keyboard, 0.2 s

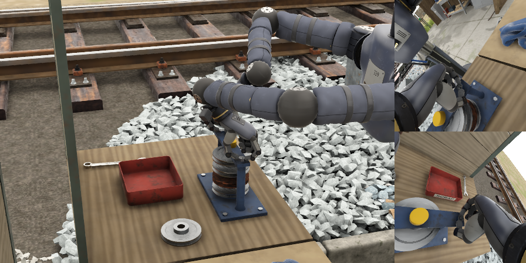R 71 763 1623, 0 100 0, -98 0 21, 6, tips 17 32 107, 18 61 108, 6 44 74, -10 40 66, -22 39 60. L 120 763 1439, 1 100 0, -98 1 21, 6, tips 17 -32 107, 18 -61 108, 6 -44 74, -10 -40 66, -22 -39 60. Base. Camera 929, 0 42 91, 100 1 0

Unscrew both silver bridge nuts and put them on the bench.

R> a1 q16 x6 thumb 1 5 -5 index 2 -8 -4 middle 0 0 -3 ring 0 0 -3 little 1 0 -2 L> f1 q16 x6 thumb 1 -5 -4 index 1 9 -4 middle 0 0 -2 ring 0 0 -3 little 1 -1 -2
